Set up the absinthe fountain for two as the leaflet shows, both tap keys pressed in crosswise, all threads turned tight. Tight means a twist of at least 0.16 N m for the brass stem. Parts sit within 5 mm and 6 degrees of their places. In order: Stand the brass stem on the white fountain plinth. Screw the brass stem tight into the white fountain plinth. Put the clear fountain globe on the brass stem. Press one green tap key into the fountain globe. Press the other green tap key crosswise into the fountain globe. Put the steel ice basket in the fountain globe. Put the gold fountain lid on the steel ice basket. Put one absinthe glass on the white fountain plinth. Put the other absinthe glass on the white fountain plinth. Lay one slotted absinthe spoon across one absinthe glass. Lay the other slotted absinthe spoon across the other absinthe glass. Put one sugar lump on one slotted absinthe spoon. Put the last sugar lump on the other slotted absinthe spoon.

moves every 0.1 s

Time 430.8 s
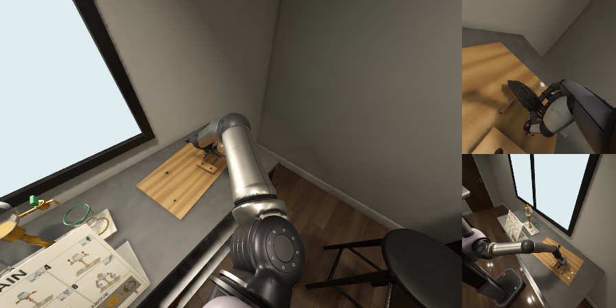C546 R469655406486599509553500585015t514519591i514558592m505537557r492535551e501564337 E439546

hold
hold
hold
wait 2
R505490501500503500500
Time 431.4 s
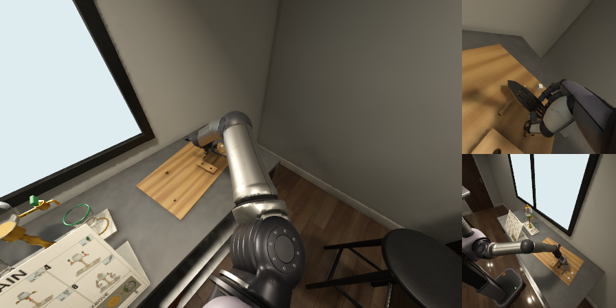C546 R469653406487599509553500585015t514519591i514558592m505537557r492535551e502563337 E439546

R510481503500507501500e506490499
R519466506501514502500
R527453506501520503500
R533442504502525504500
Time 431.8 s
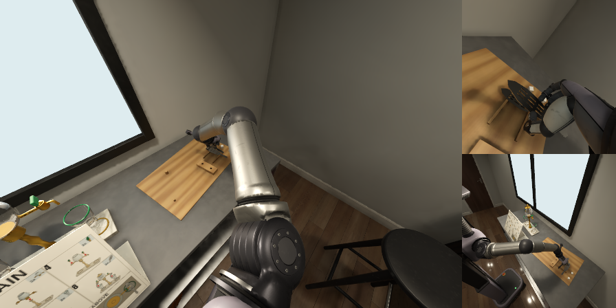C546 R474645408486598511563500577015t514519591i514558592m505537557r492535551e506559336 E439546

R536437499502528504500
R535437491503529504500
R530441484504529504500
R519454479504524504500
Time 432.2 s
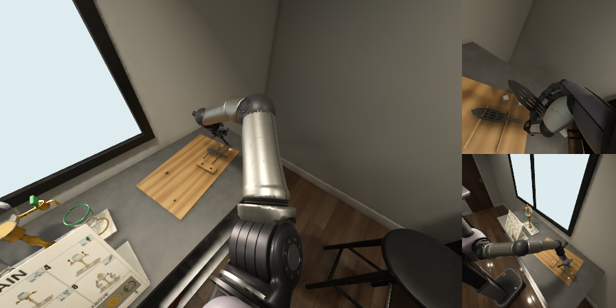C546 R485625407485597518584502555015t514519591i514558592m505537557r492535551e515549334 E439546

R509468477504517503500
R502482482503510502500t500503499i501494498m500501499r499501498
Rt500505498i501492497m500501498
hold
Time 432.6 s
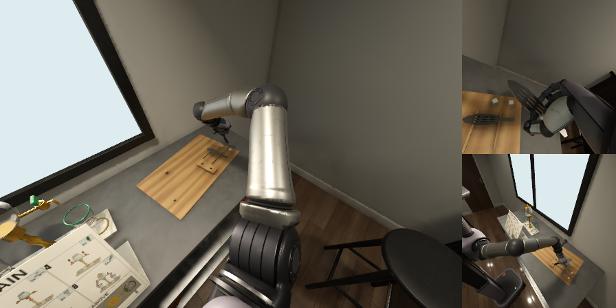C546 R487617402486596524591503542015t514519591i514557591m505537556r491535549e519544331 E439546

Rt500506498m500500498r500501498
hold
hold
Rm500500498r500500499
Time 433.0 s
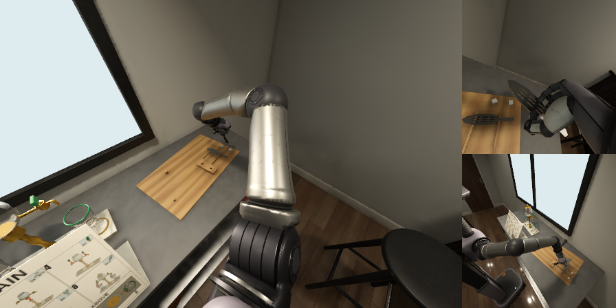C546 R487617402486596524591503541013t514520591i514556591m505537554r491536548e519543331 E439546

hold
R499499499
hold
hold
R499499499t500506498i501493498
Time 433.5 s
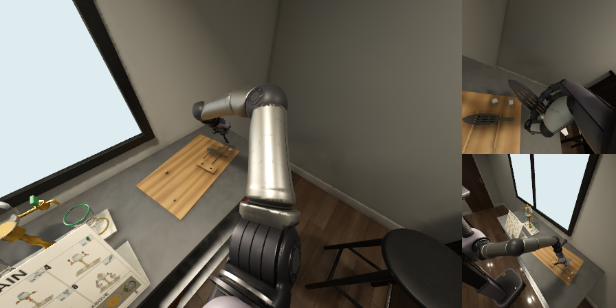C546 R487617402486596524591503541012t514521590i515554591m505537552r491536547e519543331 E439546

hold
hold
hold
Rt500506498i501493498 B500500501
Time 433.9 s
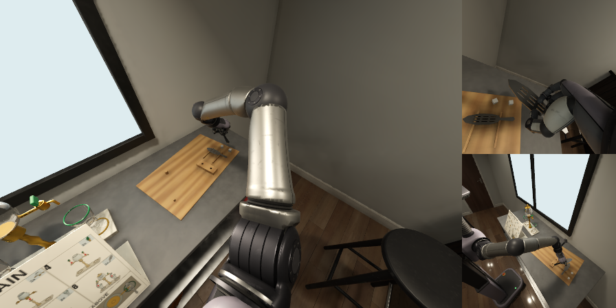C546 R487617402486596524591503541009t514523590i515552591m505537552r491536547e519543331 E439546

B497498510
B493494527
Rt501507497i501493497 B489490544
B487487556
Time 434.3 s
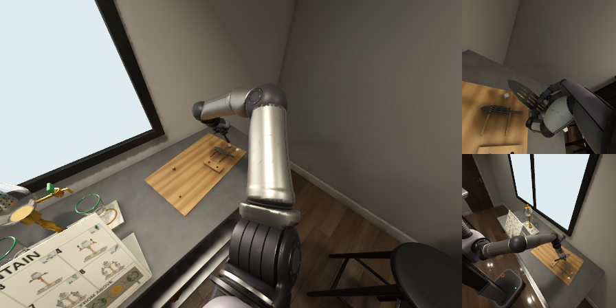C546 R487617402486596524591503541007t514524591i515551592m505537552r491536547e520544331 E439546

B485487560
B486487557
B489490547
B493493531
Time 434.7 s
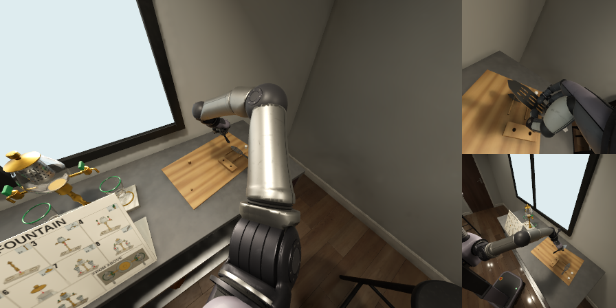C546 R486617402486596524591503541007t514524591i515551592m505537552r491536547e518544331 E439546

B496497515
B497497514
B494494528
B490490545
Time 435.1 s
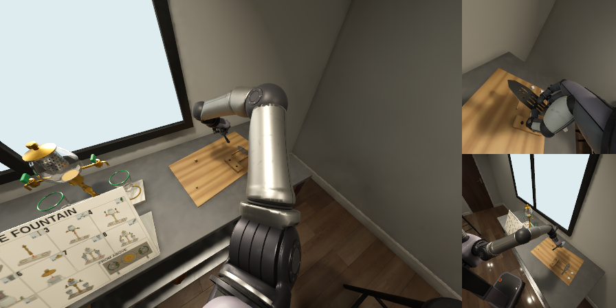C546 R487617402486596524591503541007t514524591i515551592m505537552r491536547e520543331 E439546

B487488556
B486488560
B487488556
R499498498500500500500 B490491544
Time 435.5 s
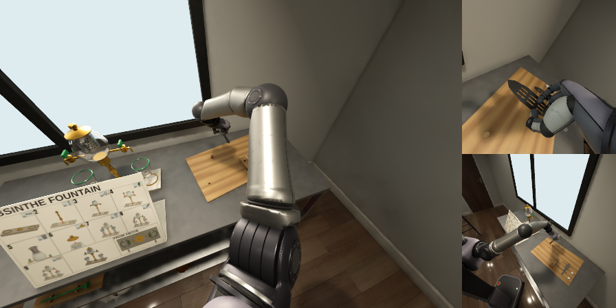C546 R487617402486596524591503541007t514524591i515551592m505537552r491536547e519544331 E439546

B495495526
B498497512
B497496516
B494492533
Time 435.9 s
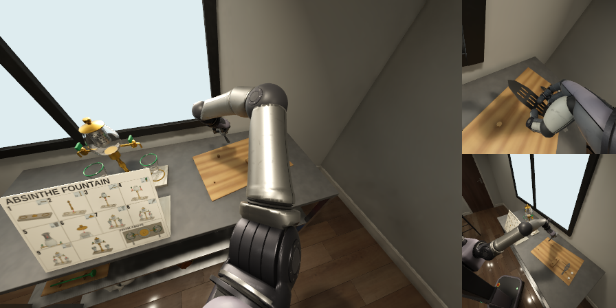C546 R487617402486596524591503541007t514524591i515551592m505537552r491536547e520543331 E439546

B491488549
B489486558
B489486560
B490487555
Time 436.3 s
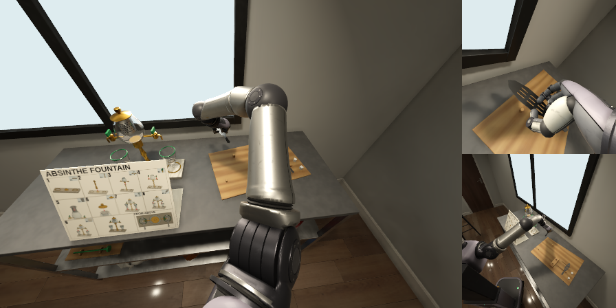C546 R486617402486596524591504541007t514524591i515551592m505537552r491536547e520544330 E439546

B492490543
B495494526
B498497513
B497495517
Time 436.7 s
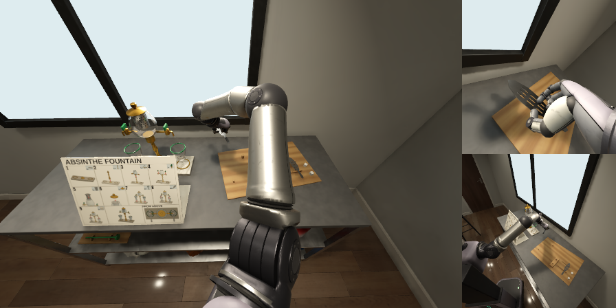C546 R486617402486596524591503541007t514524591i515551592m505537552r491536547e519543331 E439546

B494491533
B491485549
B489482558
B489482560
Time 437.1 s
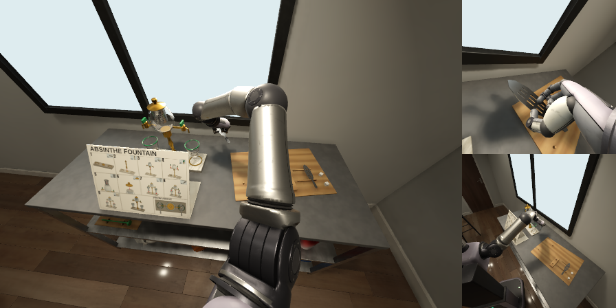C546 R487617402485596524591504541007t514524591i515551592m505537552r491536547e520544330 E439546

B490484554
B492488541
B495493524
hold
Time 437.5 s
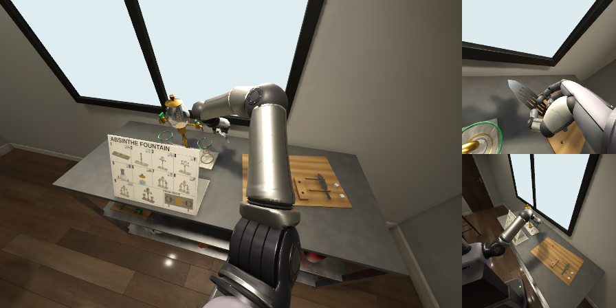C546 R486617402486596524591503541007t514524591i515551592m505537552r491536547e518543331 E439546

hold
hold
hold
hold
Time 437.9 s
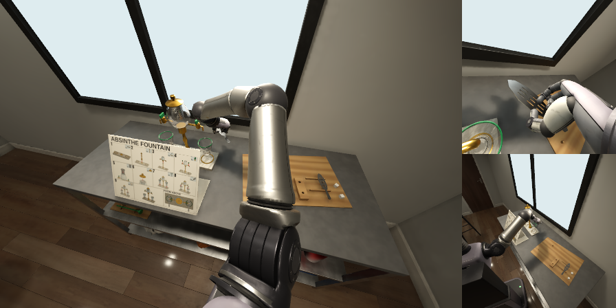C546 R487617402486596524591503541007t514524591i515551592m505537552r491536547e519543331 E439546

R493503496501498500500
R484508493501495501500
R473515489502491502500
R465521487502489502500
